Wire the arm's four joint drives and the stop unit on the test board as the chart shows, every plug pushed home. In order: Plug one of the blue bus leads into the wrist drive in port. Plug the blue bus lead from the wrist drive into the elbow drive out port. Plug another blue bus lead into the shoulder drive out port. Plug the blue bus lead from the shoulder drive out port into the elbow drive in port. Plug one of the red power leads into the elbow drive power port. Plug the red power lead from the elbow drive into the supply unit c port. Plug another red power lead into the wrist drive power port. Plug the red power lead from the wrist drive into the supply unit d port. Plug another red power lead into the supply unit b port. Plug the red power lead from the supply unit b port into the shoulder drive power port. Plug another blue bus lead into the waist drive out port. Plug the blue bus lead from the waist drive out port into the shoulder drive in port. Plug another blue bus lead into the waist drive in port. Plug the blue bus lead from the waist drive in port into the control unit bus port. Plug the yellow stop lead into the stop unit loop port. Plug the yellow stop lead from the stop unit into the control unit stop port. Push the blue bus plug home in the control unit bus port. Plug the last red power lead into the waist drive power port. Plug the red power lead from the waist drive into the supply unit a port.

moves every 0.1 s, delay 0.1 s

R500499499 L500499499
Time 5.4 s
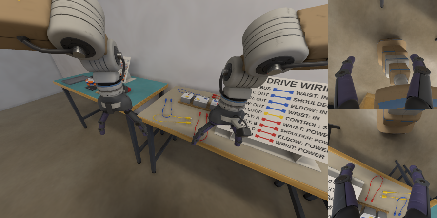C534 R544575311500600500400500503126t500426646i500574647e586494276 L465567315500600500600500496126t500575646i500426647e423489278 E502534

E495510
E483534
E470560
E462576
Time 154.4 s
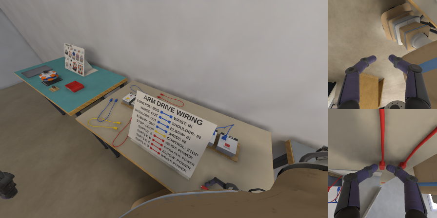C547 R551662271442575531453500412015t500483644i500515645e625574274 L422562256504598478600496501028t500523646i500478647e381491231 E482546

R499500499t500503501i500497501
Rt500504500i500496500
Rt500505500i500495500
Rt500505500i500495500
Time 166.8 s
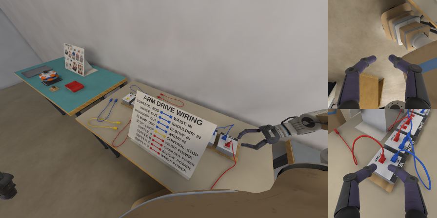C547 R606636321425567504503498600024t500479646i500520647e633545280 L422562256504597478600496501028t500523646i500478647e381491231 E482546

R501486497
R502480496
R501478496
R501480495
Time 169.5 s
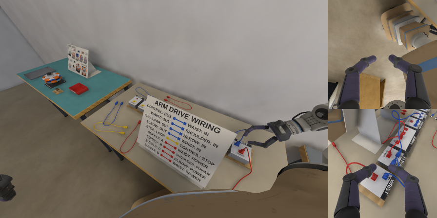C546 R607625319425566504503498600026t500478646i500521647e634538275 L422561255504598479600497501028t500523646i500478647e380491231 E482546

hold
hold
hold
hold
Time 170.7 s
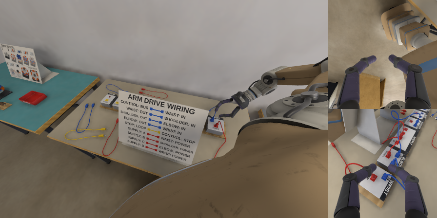C552 R571623350428567479470498595026t500478646i500521647e612536318 L417560230511598481594496534028t500523646i500478647e387489193 E463552

E391531
E421523
hold
hold
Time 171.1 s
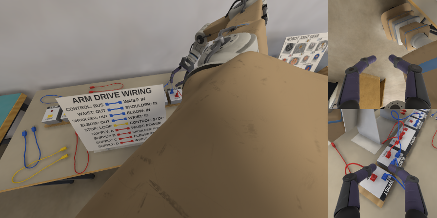C559 R512621371444567450432498573026t500478646i500521647e563534360 L425557196518598487570496571028t500523646i500478647e414487150 E437559

hold
hold
hold
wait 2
R499498486497495503500
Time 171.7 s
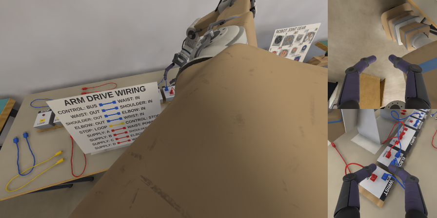C560 R507620372446567448429498570026t500478646i500521647e559534362 L427557194519598488567496574028t500523646i500478647e417486147 E435560

R499499473494489506500
R499501460491484509500
R501504449490481510500
R503510443493477506500
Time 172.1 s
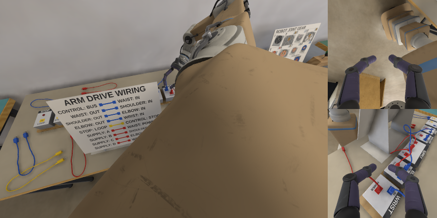C560 R506620362450557435420497560026t500478646i500521647e556536364 L427557194519598488567496574028t500523646i500478647e417486147 E435560

R506515438497473502500
R508517438500471497500
R512519439503470494500
R520520443505474494500
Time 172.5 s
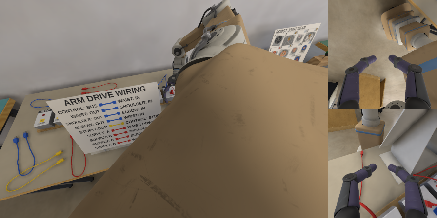C560 R509627336476551418404497526026t500478646i500521647e549543365 L427557194519598488567496574028t500523646i500478647e417486147 E435560

R527520444505480495500
R528518446502493496500
R526518445500503497500
R519517448501507499500
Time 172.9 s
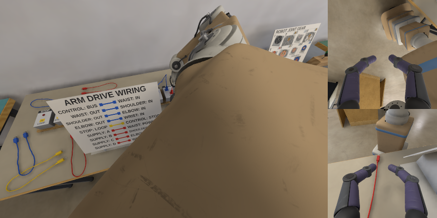C560 R522637309502555417400504500026t500478646i500521647e548547365 L427557194519597488567496574028t500523646i500478647e417486147 E435560

R510517456503506502500
R504518469503505504500
R502518480502503503500
R501511491502501502500e495508499
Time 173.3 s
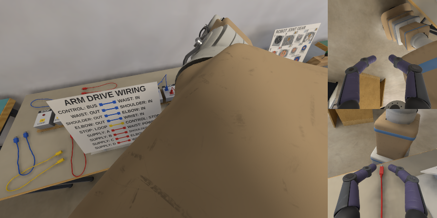C560 R525645293494557418400501508026t500478646i500521647e550552364 L427557194519598488567496574028t500523646i500478647e417486147 E435560

hold
hold
R501499499
hold
hold
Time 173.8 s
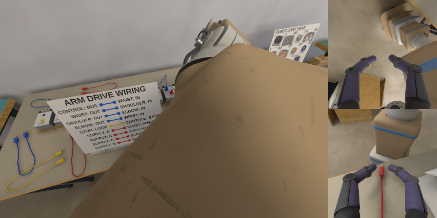C560 R525647291493558419400500508026t500478646i500521647e549554363 L427557194519598488567496574028t500523646i500478647e417486147 E435560

hold
R501499500
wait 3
R500511497500501500500
R500521495499502500500
R501521496499502500500
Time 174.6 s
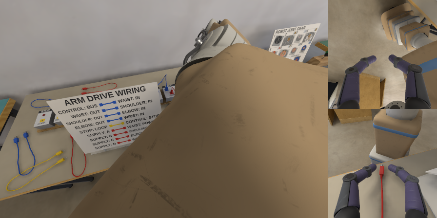C560 R525650291493558419400500509026t500478646i500521647e548556363 L427557194519598488567496574028t500523646i500478647e417486147 E435560

R501515497500502500500i500499500
R500510497t500507498i500489497
R501506498t500505500i500494500
R501504499i500495500
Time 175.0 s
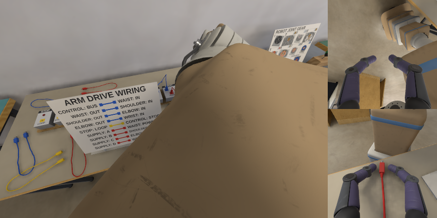C560 R525657290491557418401500511023t500479646i500519647e546562361 L427557194519598488567496574028t500523646i500478647e417486147 E435560

Rt500502501i500497501
R500500499t500504500i500496500
Rt500504500i500495500
Rt500505500i500495500
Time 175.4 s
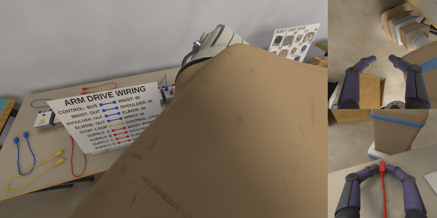C560 R525658290491557418401500511013t500484646i500514647e546563361 L427557194519598488567496574028t500523646i500478647e417486147 E435560

Rt500501500i500498500
Rt500514494i500480490
Rt500526485i500463475
R500498500t500534478i500455464
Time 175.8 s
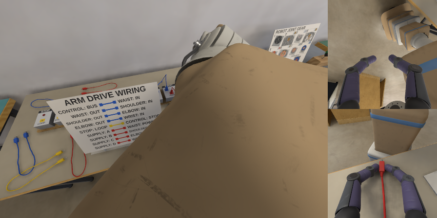C560 R525658290491557418401500511009t500485646i500511647e545563361 L427557194519598488567496574028t500523646i500478647e417486147 E435560

R500488502i500457466
R501476506501498501500t500530481i500459469
R505468517504493505500t500525486i500465477
R508466528507486509500t500519491i500472484
